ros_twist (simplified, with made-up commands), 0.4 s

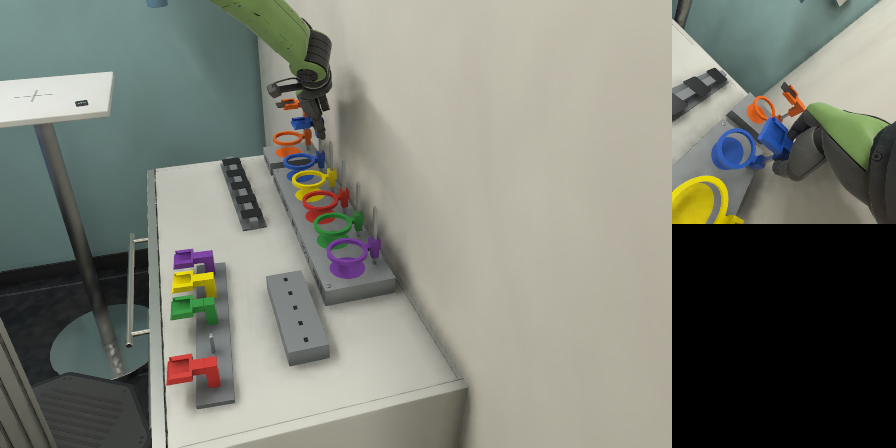R 383 -627 135, 16 -22 -96, 88 48 4, 11, tips 15 29 124, 16 64 126, 7 45 63, -10 43 56. Base. Camera -669 -913 602, 82 19 -54, 23 -97 0

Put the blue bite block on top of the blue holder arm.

twist: {linear: {x: 0.000, y: 0.000, z: 0.000}, angular: {x: 0.00, y: 0.00, z: 0.00}}
gripper: {position: 0.016}
thumb: {thumb_x: 0.000, thumb_y: -0.004, thumb_z: 0.000}
index: {index_x: -0.002, index_y: 0.009, index_z: 0.000}
middle: {middle_x: -0.002, middle_y: -0.004, middle_z: 0.022}
ring: {ring_x: 0.000, ring_y: -0.006, ring_z: 0.021}
cmd_vel: {linear: {x: 0.000, y: 0.000}, angular: {z: 0.000}}
